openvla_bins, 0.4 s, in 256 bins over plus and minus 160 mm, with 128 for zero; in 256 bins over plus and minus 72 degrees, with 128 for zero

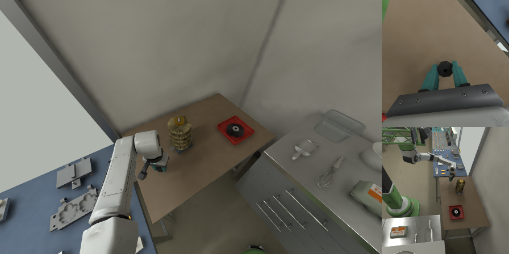R -146 196 609, 0 64 77, -99 -12 10, 34. Base. Head -31 50. Camera 648, 0 -64 -77

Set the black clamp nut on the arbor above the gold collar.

147 59 100 128 83 75 4 128 128 128 128 128
